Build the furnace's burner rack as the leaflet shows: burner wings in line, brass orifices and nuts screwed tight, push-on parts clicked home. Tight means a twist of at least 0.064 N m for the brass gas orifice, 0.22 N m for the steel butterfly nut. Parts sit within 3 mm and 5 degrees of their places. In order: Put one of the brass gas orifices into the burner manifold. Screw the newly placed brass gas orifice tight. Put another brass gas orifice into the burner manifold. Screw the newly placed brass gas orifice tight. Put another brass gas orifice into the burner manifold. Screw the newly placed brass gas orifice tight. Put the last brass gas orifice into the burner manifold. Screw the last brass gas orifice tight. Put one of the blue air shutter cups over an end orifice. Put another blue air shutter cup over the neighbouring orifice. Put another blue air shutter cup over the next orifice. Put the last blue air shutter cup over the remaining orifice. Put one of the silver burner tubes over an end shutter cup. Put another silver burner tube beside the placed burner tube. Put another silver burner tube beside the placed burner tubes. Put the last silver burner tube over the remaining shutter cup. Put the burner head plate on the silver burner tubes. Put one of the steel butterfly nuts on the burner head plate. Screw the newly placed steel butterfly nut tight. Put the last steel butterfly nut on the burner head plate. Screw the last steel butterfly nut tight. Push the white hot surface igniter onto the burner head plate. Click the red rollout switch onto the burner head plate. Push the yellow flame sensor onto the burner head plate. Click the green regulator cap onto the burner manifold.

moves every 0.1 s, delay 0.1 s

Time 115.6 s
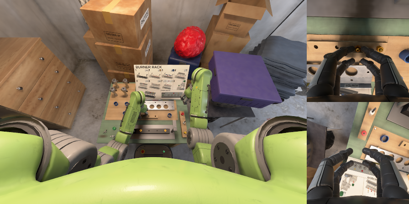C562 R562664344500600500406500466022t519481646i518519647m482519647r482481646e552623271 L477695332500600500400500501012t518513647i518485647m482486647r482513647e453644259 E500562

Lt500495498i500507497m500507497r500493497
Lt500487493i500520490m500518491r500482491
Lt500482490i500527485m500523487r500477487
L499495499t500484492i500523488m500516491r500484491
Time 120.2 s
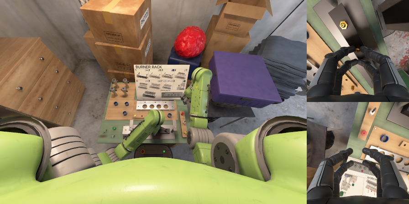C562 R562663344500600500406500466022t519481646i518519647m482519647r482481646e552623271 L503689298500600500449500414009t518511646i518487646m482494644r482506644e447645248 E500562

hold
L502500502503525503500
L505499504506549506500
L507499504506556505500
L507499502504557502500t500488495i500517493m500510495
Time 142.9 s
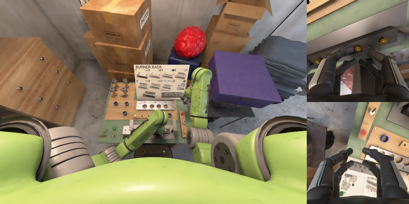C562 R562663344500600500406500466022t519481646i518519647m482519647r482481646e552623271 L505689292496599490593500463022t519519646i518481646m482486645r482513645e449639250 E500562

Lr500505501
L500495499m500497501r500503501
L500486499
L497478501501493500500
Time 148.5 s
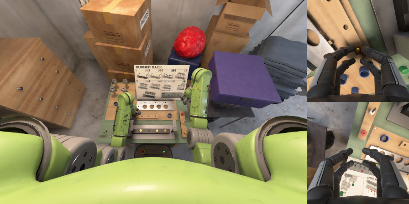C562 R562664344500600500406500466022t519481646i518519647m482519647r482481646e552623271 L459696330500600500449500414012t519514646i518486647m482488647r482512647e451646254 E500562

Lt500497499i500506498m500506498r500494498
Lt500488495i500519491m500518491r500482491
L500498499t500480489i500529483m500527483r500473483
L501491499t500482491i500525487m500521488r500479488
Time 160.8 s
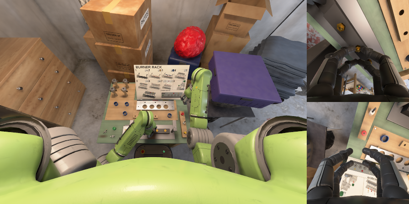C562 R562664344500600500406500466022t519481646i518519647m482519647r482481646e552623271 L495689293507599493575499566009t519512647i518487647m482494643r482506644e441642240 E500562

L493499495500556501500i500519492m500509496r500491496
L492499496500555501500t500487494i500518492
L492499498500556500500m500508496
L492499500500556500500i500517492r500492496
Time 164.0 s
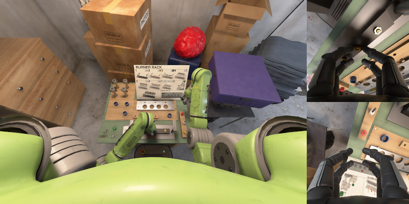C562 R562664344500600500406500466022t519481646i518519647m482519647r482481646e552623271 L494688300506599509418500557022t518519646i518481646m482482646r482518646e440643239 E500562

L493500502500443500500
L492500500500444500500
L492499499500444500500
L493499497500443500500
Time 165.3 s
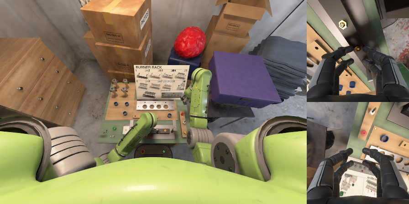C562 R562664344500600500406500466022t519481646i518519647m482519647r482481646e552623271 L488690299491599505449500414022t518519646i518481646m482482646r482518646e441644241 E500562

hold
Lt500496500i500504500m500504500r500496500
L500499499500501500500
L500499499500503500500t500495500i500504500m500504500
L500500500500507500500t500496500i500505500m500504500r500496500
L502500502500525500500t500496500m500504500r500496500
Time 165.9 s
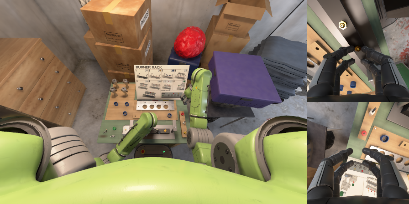C562 R562664344500600500406500466022t519481646i518519647m482519647r482481646e552623271 L488689299491599506446500416014t518514646i518485647m482486646r482515646e441644241 E500562

L504500503500545500500t500501500i500499500
L505500503500554500500t500494498i500508497m500506498r500494498
L506500502501556500500t500485493i500522490m500518491r500482491
L507500500501556500500t500477488i500533481m500527483r500473483
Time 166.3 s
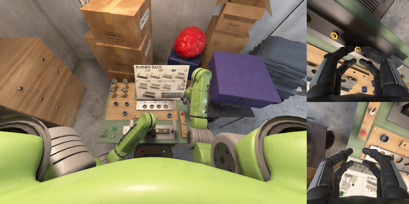C562 R562664344500600500406500466022t519481646i518519647m482519647r482481646e552623271 L490690300497599509405500468012t518513647i518485647m482492645r482509645e440643240 E500562

L508499499500556500500t500480490i500530484m500521488r500479488
L507499497500556500500i500529485m500519489r500481490
L506499495500556500500t500482491i500527486m500519490
L506499494500556500500m500518490r500482490
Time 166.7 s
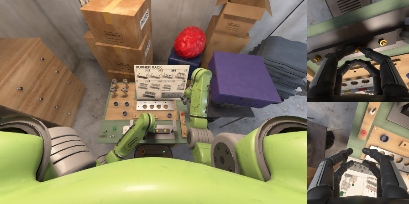C562 R562664344500600500406500466022t519481646i518519647m482519647r482481646e552623271 L494690300505599509414500550009t518512646i518487646m482495643r482506643e439642239 E500562

L505499493500556500500t501482492i500526487m500518491r500482491
L503499492500556500500r500483491
L502499491500556500500t501482492m500517491
L500499491500556500500t500483492i500525488r500484492
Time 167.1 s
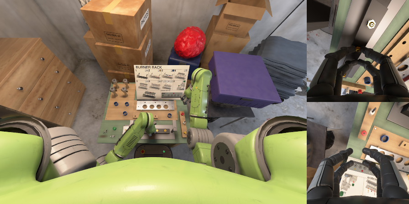C562 R562664344500600500406500466022t519481646i518519647m482519647r482481646e552623271 L496690297510599502481500598009t518512646i518487646m482495644r482506643e440642239 E500562

L498500491500556500500t500484492i500523489m500515492r500485492
L496500491500556500500t500484493r500486493
L495499492500556500500t500485493i500522490m500514493
L494500493500556500500i500521490m500513493r500487493e503499504
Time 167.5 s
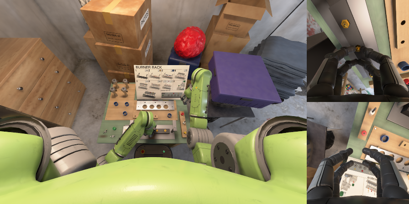C562 R562664344500600500406500466022t519481646i518519647m482519647r482481646e552623271 L495690294508599494562500579009t518512647i518487646m482495644r482506644e441640240 E500562

L493500495500556500500e503500504
Re500501500 L492500496500556501500t500485493i500520491r500488494e502496503
L492500498500556501500m500512494
L492500499500556500500
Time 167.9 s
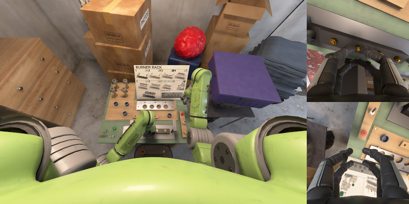C562 R562665344500600500406500466022t519481646i518519647m482519647r482481646e552624271 L492691292501599490600500506009t518513647i518487646m482495644r482506644e442640241 E500562

L492500501500556500500
L492500502500556500500
L494500503500552500500
L496500502500533500500
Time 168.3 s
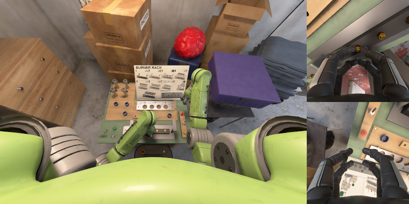C562 R562665344500600500406500466022t519481646i518519647m482519647r482481646e552624271 L489691293493599493571500429009t518512646i518487646m482495644r482506644e442637241 E500562

hold
hold
hold
L499499499t500493497i500511496m500506497r500494497
L500498498500494500500t500499500i500501500m500501500r500499500
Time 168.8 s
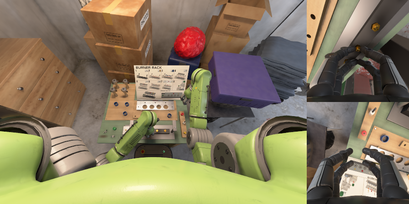C562 R562665344500600500406500466022t519481646i518519647m482519647r482481646e552624271 L488691294492599494556500417009t518512646i518487647m482495644r482506644e442636241 E500562

L501497496501475500500t500501500i500499500m500499500r500501500
L504496495501456500500t500501500i500499500m500499500r500501500
L506497495500448500500t500502499i500498499m500498499r500502499
L507498497500446500500t500503500i500497500m500498500r500502500
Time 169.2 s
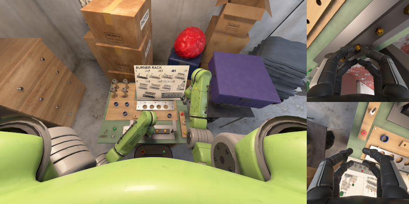C562 R562665344500600500406500466022t519481646i518519647m482519647r482481646e552624271 L490689293495600492587500450013t518514647i518486647m482493644r482508644e442638241 E500562

L507499499500446500500t500504500i500496500m500492501r500506501
L507500499500446500500m500491502r500508502
L507500501500446500500m500492502r500507502
L506500502500446499500r500505502
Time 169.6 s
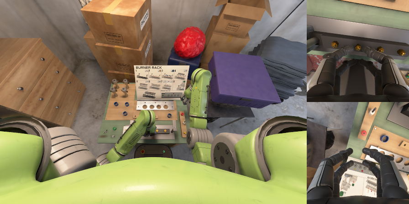C562 R562665344500600500406500466022t519481646i518519647m482519647r482481646e552624271 L493689292503599490595500530020t518518647i518482647m482486645r482514645e442641241 E500562

L506499503500446499500m500497501
L505499505500446500500
L503500506500445500500r500501500
L502500506500446500500
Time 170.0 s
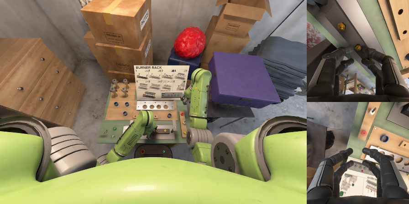C562 R562665344500600500406500466022t519481646i518519647m482519647r482481646e552624272 L496689295509599496543500590021t518518647i518481647m482482646r482518647e441642240 E500562

L500499506500446500500
L499499506500446500500
L498500506500446500500e498505500
L496500506500446500500
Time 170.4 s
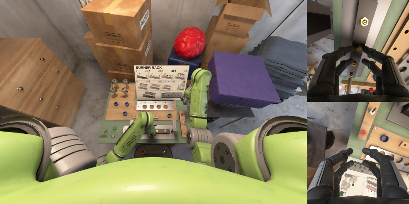C562 R562665344500600500406500466022t519481646i518519647m482519647r482481646e552625272 L496689298510599504463500593021t518518647i518481647m482482646r482518646e440643239 E500562

L495500504500446500500
L494499503500446500500
L493499502500446500500
L493500501500449500500
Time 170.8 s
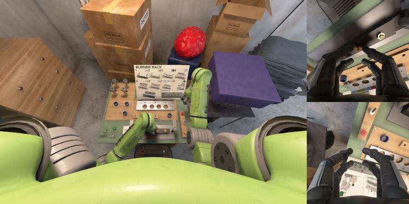C562 R562664344500600500406500466022t519481646i518519647m482519647r482481646e552624272 L493688300504599510407500536021t518518647i518481647m482482646r482518646e440643240 E500562

L495502500500465500500
L497504499500484500500
L499503498500495500500
hold
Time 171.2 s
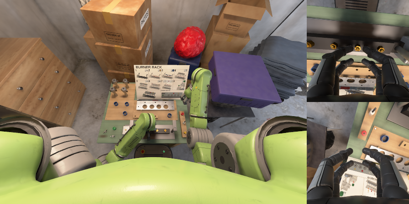C562 R562664344500600500406500466022t519481646i518519647m482519647r482481646e552624272 L491689301499599510400500493021t518518647i518481647m482482646r482518646e440643240 E500562

hold
Lt500497500i500503500m500502500r500498500
L500500499500501500500t500495500i500506500m500505500r500495500
L500500500500502500500t500495500
L501499500501507500500t500495500i500506500m500505500r500495500
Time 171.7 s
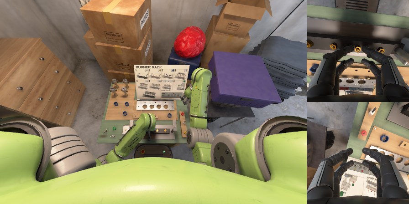C562 R562664344500600500406500466022t519481646i518519647m482519647r482481646e552624272 L492690301500599510400500494014t518515647i518485647m482485647r482515647e440643240 E500562

L503499499501525500500t500499500i500502499m500502500r500498500
L505500498500544500500t500490496i500515494m500512495r500488495
L506500497500553500500t500482491i500527486m500523488r500477488
L506500495500554500500t500480489i500530483m500524486r500476486
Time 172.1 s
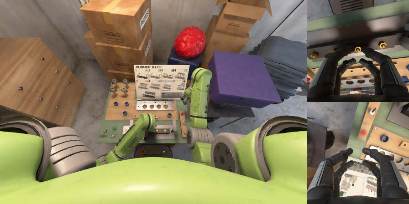C562 R562664344500600500406500466022t519481646i518519647m482519647r482481646e552624272 L494690300504599510408500540010t518512646i518486647m482493644r482507644e439643239 E500562

L505499494500555500500t500483491i500527485m500517490r500483490
L504499493500554500500t500483492i500527487m500517492r500483492
L503499492500554500500i500526487
L501499491500555500500
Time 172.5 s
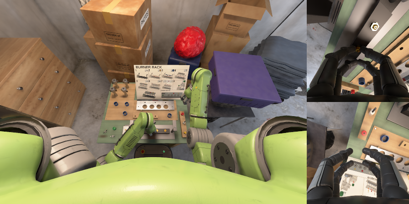C562 R562664344500600500406500466022t519481646i518519647m482519647r482481646e552624271 L496690298510599503467500594009t518512646i518487646m482495643r482505643e440642239 E500562

L500499491500554500500m500516491r500484491
L498499491500554500500t500484492i500524488m500515492r500485492
L497499492500555500500t500485493i500522489m500514493r500486493
L495500493500555500500i500522490m500513493r500487493
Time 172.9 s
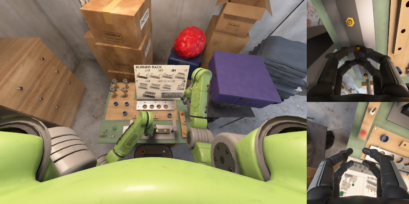C562 R562664344500600500406500466022t519481646i518519647m482519647r482481646e552624271 L496690294509599495547500588009t518512646i518488646m482495644r482505644e441641240 E500562

L494499494500554500500i500521490
L493499495500554500500t500486494m500512494r500488494
L492500496500555500500
L492500497501555500500i500520491e501497502
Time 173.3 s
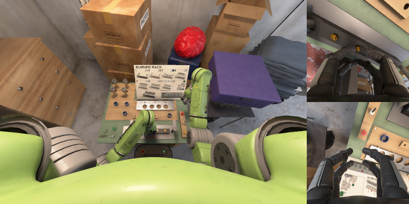C562 R562664344500600500406500466022t519481646i518519647m482519647r482481646e552624271 L493690292503599490597500525009t518512646i518488647m482495644r482505644e442639241 E500562

L492500499501554500500e500498502
L492499501500552500500m500511494r500489494
L494500501500543500500
L496500501500532500500
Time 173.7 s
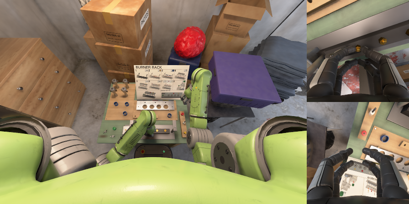C562 R562664344500600500406500466022t519481646i518519647m482519647r482481646e552624271 L490690293495599491586500449009t519512647i518487647m482494644r482506644e442638241 E500562

L497499501500525500500
L497500501500519500500
L498500500500511500500
hold
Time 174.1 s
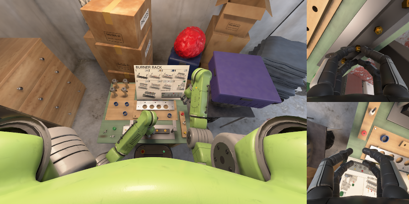C562 R562664344500600500406500466022t519481646i518519647m482519647r482481646e552624271 L489690294492599493564500423010t519512647i518487647m482494644r482506644e442637241 E500562

hold
Lt499489495i500516493m500508496r500492496
Lt500496499i500506498m500503499r500497499
Lt500501500i500499500m500499500r500501500
Lt500501500i500499500m500499500r500501500
Lt500502500i500499500m500498500r500502500
Lt500502500i500498500m500498500r500502500
Lt499505499i500494499m500493500r500507500
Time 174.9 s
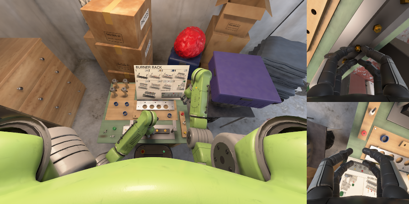C562 R562664344500600500406500466022t519481646i518519647m482519647r482481646e552624272 L488690294492599493563500422015t520515647i518485647m482492644r482508644e442637241 E500562

Lt499511499i500488499m500486501r500514501
Lt499509500i500487499m500485502r500515502
Li500493500m500489502r500511502
Li500498500m500494501
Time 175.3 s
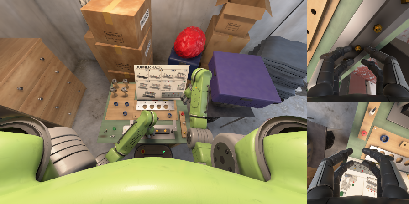C562 R562664344500600500406500466022t519481646i518519647m482519647r482481646e552624272 L488690294492599493563500422036t519525646i518474646m482479645r482521645e442637241 E500562

Li500501501m500497501r500503501
L500498499
L500491499i500501500
L499482500501498500500
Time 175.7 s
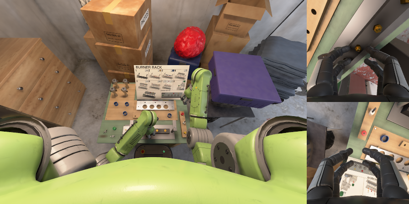C562 R562664344500600500406500466022t519481646i518519647m482519647r482481646e552624272 L489689294492599493563500422037t519526647i518473647m482474647r482525647e442636242 E500562

L498474509502487501500
L496470520502474502500
L495480529503461502500
L494494535504454502500
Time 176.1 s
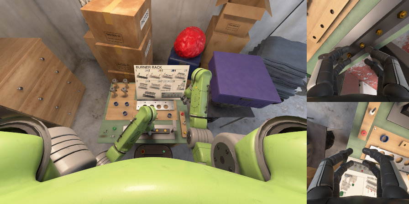C562 R562664345500600500406500466022t519481646i518519647m482519647r482481646e552624272 L487678300493600494582502442036t519526647i518474646m482474647r482525647e447634246 E500562

L493501538504451503500
L493503538504451503500
L493504538505451502500
L493504537505451502500
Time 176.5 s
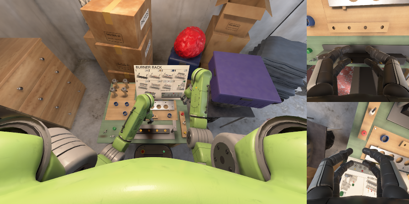C562 R562664344500600500406500466022t519481646i518519647m482519647r482481646e552624271 L485679317494600494599507514036t519526647i518474646m482474647r482525647e453637257 E500562

L492503536504451502500
L490503535504450502500
L488504532504450502500
L486504530504451502500
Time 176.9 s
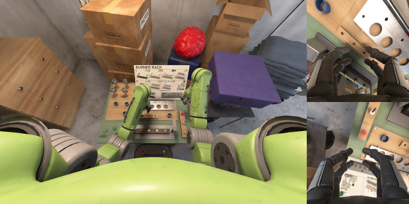C562 R562664344500600500406500466022t519481646i518519647m482519647r482481646e552624271 L481681333495600495562507578036t519526647i518474646m482474647r482525647e457640268 E500562

L484503527504451502500
L482503524504451501500
L479503521504451501500
L477503519504450501500
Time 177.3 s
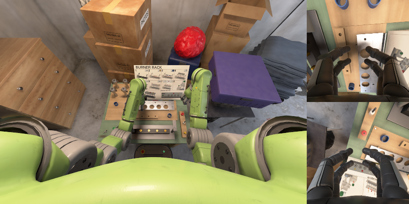C562 R562664344500600500406500466022t519481646i518519647m482519647r482481646e552624271 L474683345496600496491504600036t519526647i518474646m482474647r482525647e457640276 E500562

L474503516503450501500
L472503514503451501500
L470504511503451501500
L468504509502450501500
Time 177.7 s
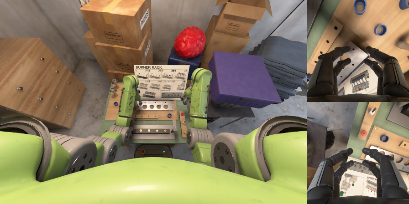C562 R562664344500600500406500466022t519481646i518519647m482519647r482481646e552624271 L462685352497600498425500567036t519526647i518474646m482474647r482525647e454640279 E500562

L465504506502450501500
L463503504502450501500
L461504502502450500500
L461504502502450500500
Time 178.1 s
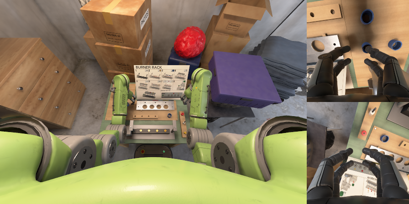C562 R562664344500600500406500466022t519481646i518519647m482519647r482481646e552624271 L446687355498600498400498496036t519526647i518474646m482474647r482525647e449640281 E500562

L461504501502450500500
L461503501501451500500
L463503501501453500500
L466503501501456500500
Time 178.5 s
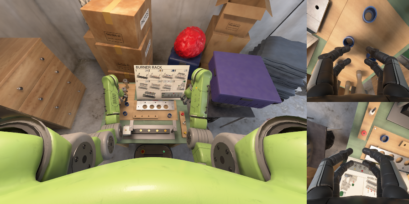C562 R562664344500600500406500466022t519481646i518519647m482519647r482481646e552624271 L429689357500600499430500429036t519526647i518474646m482474647r482525647e444639282 E500562

L474502501501466500500
L483501500500477500500
L490501499500487501500
L495499500501493501500
